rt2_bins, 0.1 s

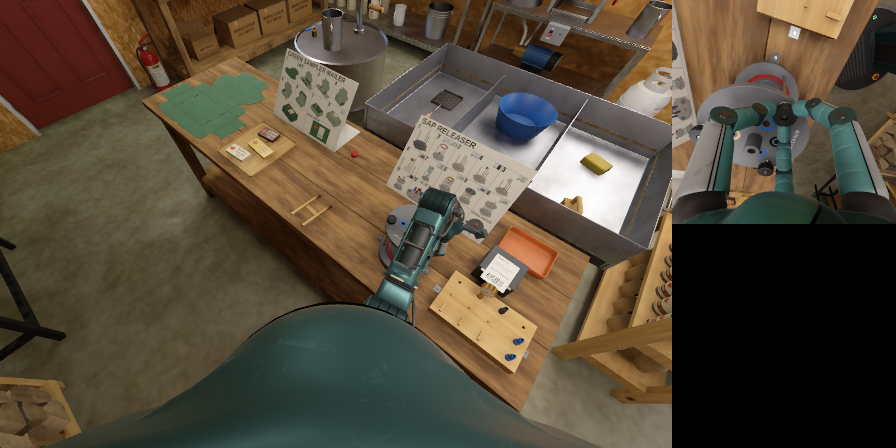R 488 -257 204, 0 0 -100, -57 82 0, 22, tips 0 -19 151, 17 10 151, -17 10 152. Base. Head 1 57. Camera 101 1 900, 54 1 -84, 3 -100 0

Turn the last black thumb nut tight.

0 128 128 128 128 128 89 242 128 129 127 126 127 127 130 127 127 128 128 128 128 128
